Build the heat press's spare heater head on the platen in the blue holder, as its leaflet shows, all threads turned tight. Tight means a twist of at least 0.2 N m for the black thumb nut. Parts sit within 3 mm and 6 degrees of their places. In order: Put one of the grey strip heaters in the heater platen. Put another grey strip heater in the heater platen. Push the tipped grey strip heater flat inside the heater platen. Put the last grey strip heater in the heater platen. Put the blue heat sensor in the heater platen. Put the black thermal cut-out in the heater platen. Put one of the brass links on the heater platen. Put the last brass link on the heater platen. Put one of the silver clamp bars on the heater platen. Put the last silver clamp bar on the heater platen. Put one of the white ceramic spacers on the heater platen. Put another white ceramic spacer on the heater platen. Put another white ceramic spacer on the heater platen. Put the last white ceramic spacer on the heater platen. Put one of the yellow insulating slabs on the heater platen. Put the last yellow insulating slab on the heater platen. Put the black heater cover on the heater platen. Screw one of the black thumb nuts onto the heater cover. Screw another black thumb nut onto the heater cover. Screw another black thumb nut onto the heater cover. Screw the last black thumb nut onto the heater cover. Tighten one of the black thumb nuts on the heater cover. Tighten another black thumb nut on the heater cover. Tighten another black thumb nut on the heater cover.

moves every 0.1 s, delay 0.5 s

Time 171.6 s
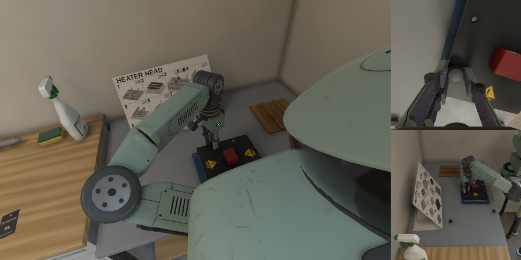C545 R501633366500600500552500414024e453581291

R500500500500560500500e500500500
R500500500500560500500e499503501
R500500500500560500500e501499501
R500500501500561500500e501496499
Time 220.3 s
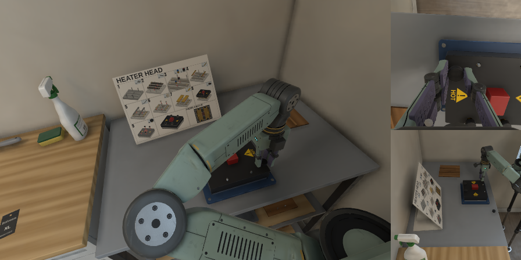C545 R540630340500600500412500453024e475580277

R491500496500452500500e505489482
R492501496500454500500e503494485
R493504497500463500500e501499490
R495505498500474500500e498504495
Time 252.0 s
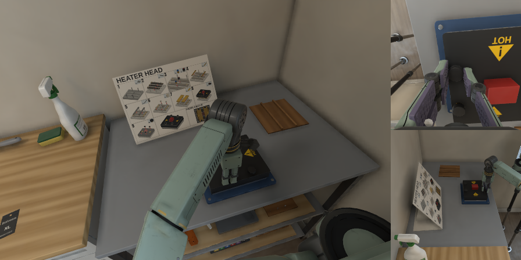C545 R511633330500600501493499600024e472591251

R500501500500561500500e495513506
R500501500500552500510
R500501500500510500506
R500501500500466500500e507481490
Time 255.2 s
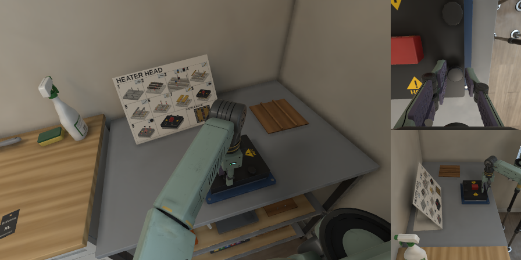C545 R511633330500600500542500409027e476581247

R500500500500561500500e495512505
R500500500500560500500e500500500
R500500500500561500500e501498499
R500500500500561500500e499502500
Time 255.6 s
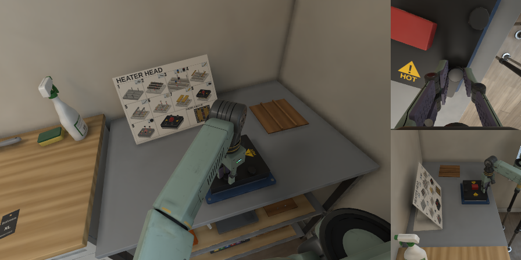C545 R511633330500600500549500413024e475585249

R500500500500561500500e499502501
R500500500500562500500e502496498
R500500500500561500500e501498498
R500500500500560500500e499503501
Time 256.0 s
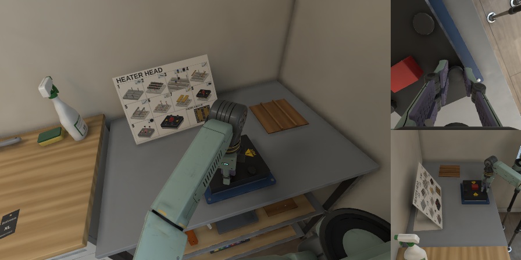C545 R511633330500600500453500412024e472591251

R501500499500561500500e499502501
R501500499500560500500e500500500
R500500499500562500500e501498498
R500500499500560500500e500501500
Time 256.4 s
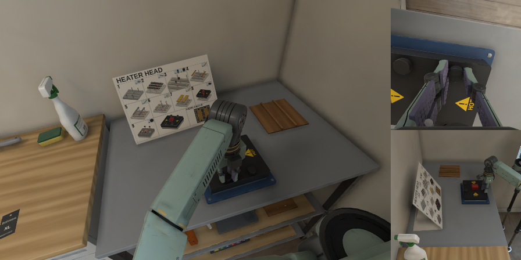C545 R511633330500600500402500482024e472591251

R500500499500560500500e501499501
R500500499500560500500e501498500
R500500499500561500500e499502501
R500500499500560500500e499502501
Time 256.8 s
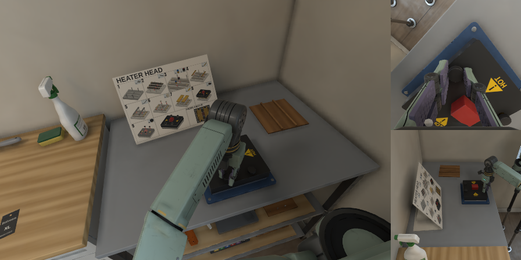C545 R511633330500600500418500557024e472592251

R500500499500562500500e501498499
R500500499500561500500e502496498
R500500499500561500500e499502499
R500500499500561500500e499503501
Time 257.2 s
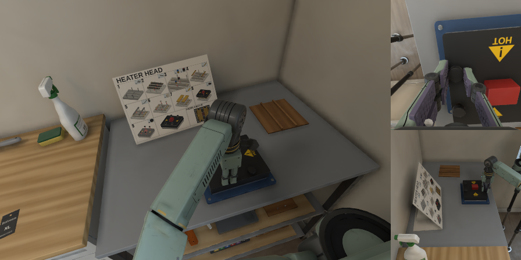C545 R511633330500600500493500600024e472592251

R500500499500561500500e495513505
R500500499500557500500
R500500499500535500500
R500500499500514500500
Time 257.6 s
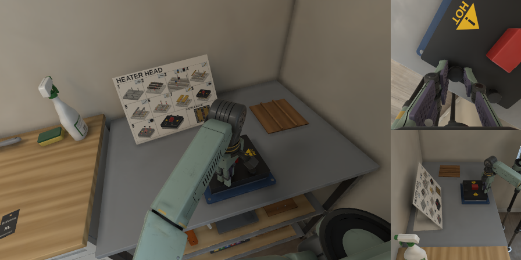C545 R511633330500600500574500568024e472591251

hold
hold
R500500500500500500500
hold
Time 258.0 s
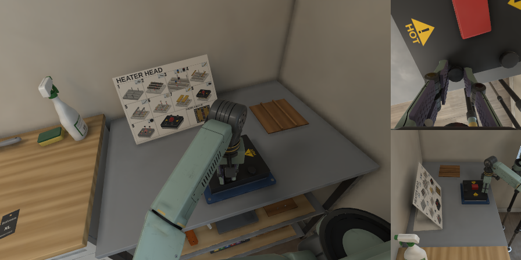C545 R511633330500600500599500488024e470597254

hold
hold
R500500500500474500510
R500500500500449500506e509473486
R499500500500440500500
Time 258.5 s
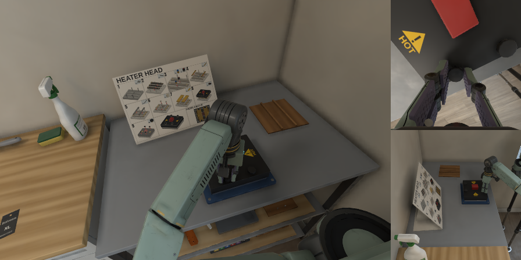C545 R511633330500600500597500475024e469599255

R499500500500440500500e515465485
R500499500500440500500
R500499500500439500500e510480492
R500500500501440499500e503497497
R500501500501439499500e499504499
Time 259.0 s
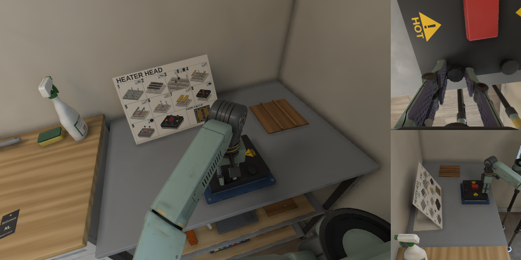C545 R511633330500600500595500533030e472590251

R500500500500439500500e501498499
R500500500500440500500e501498500
R500500500500438500500e499502500
R500500500500439500500e499502500
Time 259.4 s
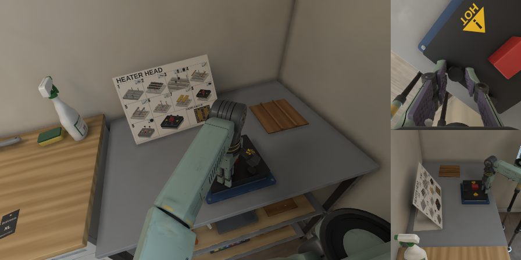C545 R511633330500600500535500594030e476581247

R500500500500439500500e499502500
R500500500500439500500e501498499
R500500500500438500500e501498500
R500500500500438500500e499501501
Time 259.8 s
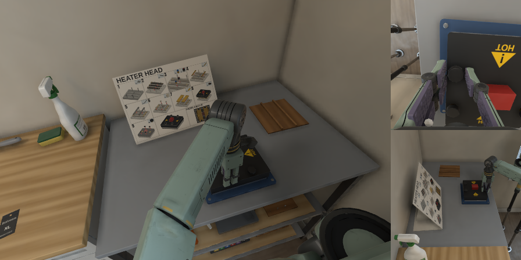C545 R511633330500600500448500585030e476582247

R500500500500439500500e499501500
R500500500500439500500e500500500
R500500500500440500500e500501501
R500500500500439500500e499502501
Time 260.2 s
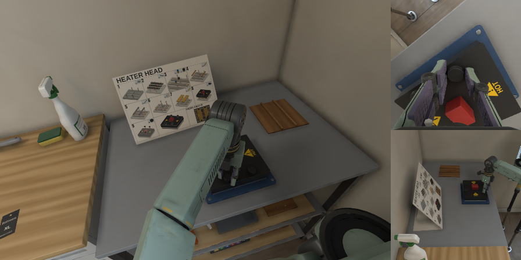C545 R511633330500600500401500512030e477581247

R500500500500439500500e499501501
R500500500500439500500e499502501
R500500499500438500500e501498500
R500500500500438500489e501498500
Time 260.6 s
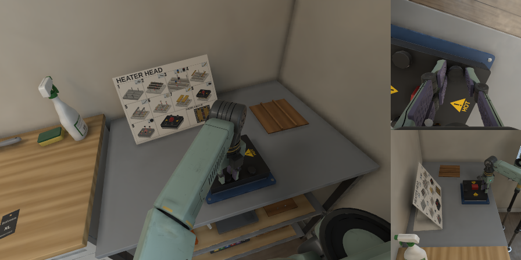C545 R511633330500600500421500439030e476581247

R500500500500439500500e499501501
R500500500500448500500e499503501
R500500500500489500500e493513505
R500500500500534500500
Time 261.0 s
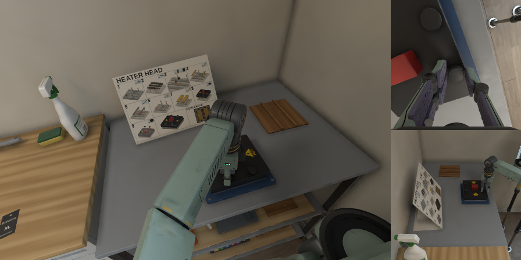C545 R511633330500600500510500400030e476582247

R500500500500557500500
R500500500500561500500e493518508
R500500500500561500500e498507503
R500500500500561500500e500501500
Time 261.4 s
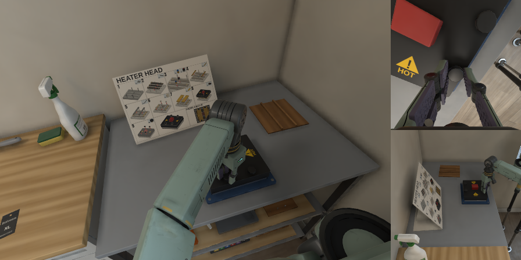C545 R511633330500600500569500427024e476582247

R500500500500561500500e501498499
R500500500500562500500e502495498
R500500500499560500500e500499500
R500500500499560500500e499502501
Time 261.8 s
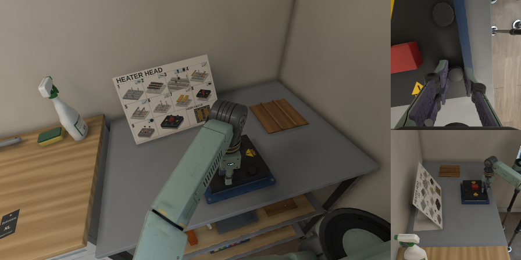C545 R511633330499600500484500401024e472592251

R500500500500561500500e500501500
R500500500500560500500e499502500
R500500500500560500500e500500500
R500500499500561500500e501498499
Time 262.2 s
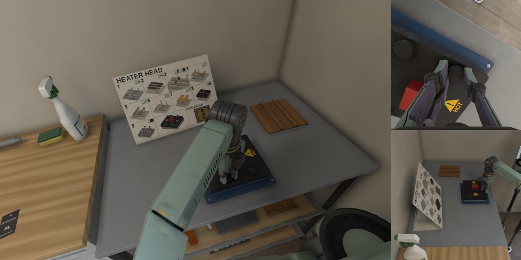C545 R511633330500600500413500450024e472591251

R500500499500562500500e501498498
R500500499500560500500e500501501
R500500500500561500500e499503502
R500500500500562500500e500500500
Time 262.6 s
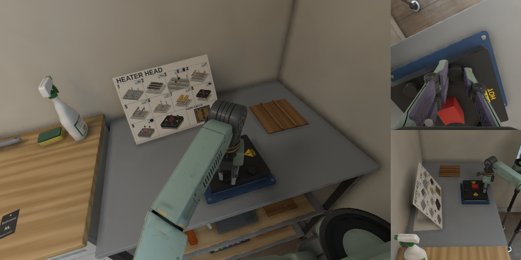C545 R511633330500600500403500525024e472592251

R500500500500561500500e502495498
R500500499500561500500e500499498
R499500500500560500500e499502502
R499500500500560500500e500500500
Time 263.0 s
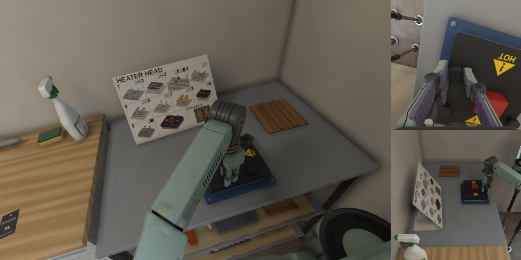C545 R511634330500600500460500592024e472592251

R500500500500561500500e500499500
R500500500500561500500e498504503
R500500500501560500500
R499500500501558500500e491528512
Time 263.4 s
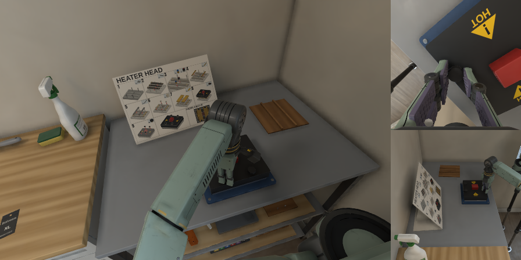C545 R511634330501600500547500588024e472592251

R499500500500535500500
R500500500500513500500
hold
hold
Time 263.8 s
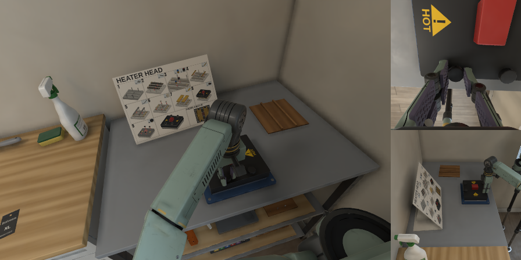C545 R511634330500600500600500507024e470596253

hold
hold
hold
R500500499
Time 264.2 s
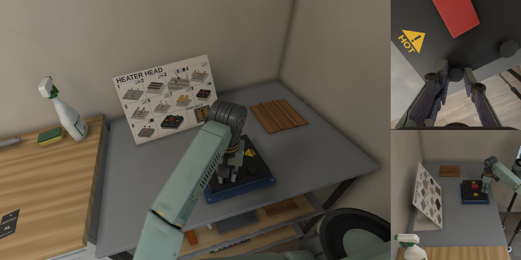C545 R511634330500600500597500475024e469600255

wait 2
R500500499500475500510
R500500499500450500506e510472487
R500500500500439500500
R500500500500439500500e515464485
R500500500500440500500
R500499500500439500500e510479490
R500499500501440500500e502497497
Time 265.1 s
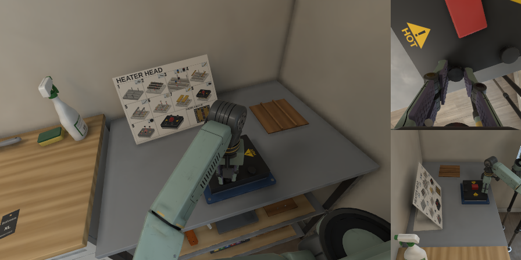C545 R511634330500600500600500499028e469598254

R500500500500440499500e501499498
R500500500500438499500e501499499
R500500500500438500500e500500499
R500500500500439500500e499502500
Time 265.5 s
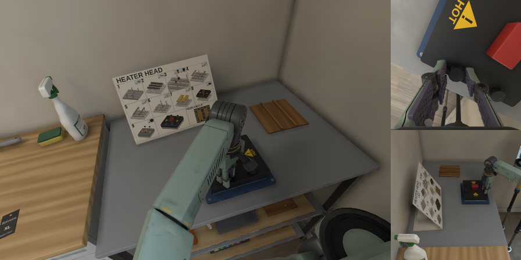C545 R511634330500600500553500585030e476582247

R500500500500440500500e499503501
R500500500500439500500e501498499
R500500500500440500500e501498499
R500500500500439500500e499502501
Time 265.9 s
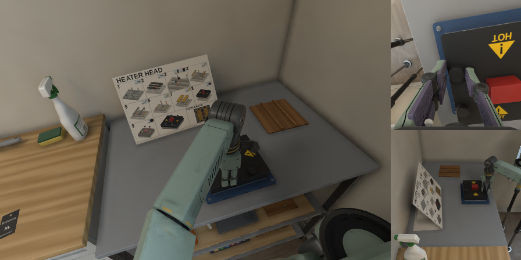C545 R511633330500600500467500595030e476581247

R500500500500439500500e499502501
R499500500500440500500e500500501
R500500500500440500500e502497500
R500500500500439500500e501498500
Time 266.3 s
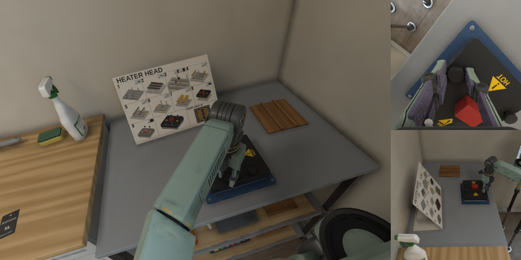C545 R511633330500600500410500544030e476582247

R500500500500439500500e499502502
R500500500500439500500e499501501
R500500500500439500500e500500501
R500500500500439500500e501498500
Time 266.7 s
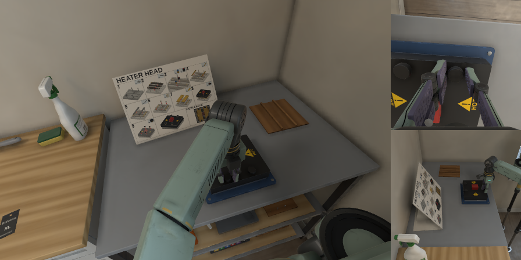C545 R511634330500600500415500448030e477581247

R500500500500439500489e500500500
R500500500500439500500e499502501
R500500500500447500500e501499500
R500500499500489500500
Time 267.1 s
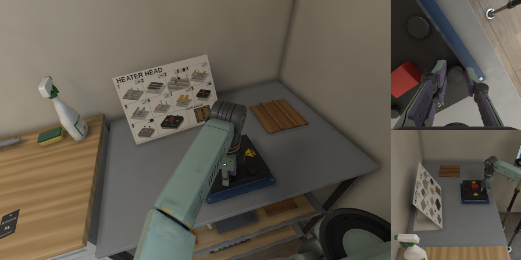C545 R511633330500600500487500401030e476581247

R500500499500534500500e492516505
R500500499499557500500
R500500499499562500500
R500500499499562500500e492517506
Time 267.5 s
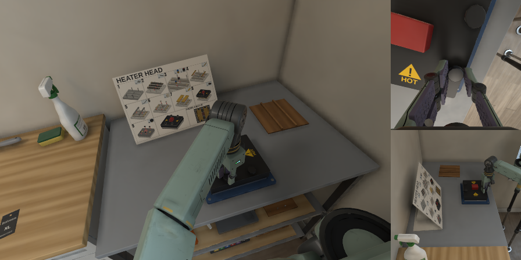C545 R511634330500600500560500420025e476581247

R500500499500562500500e498506502
R500500499500561500500e500501499
R500500499499561500500e500499500
R500500499499562500500e501497499
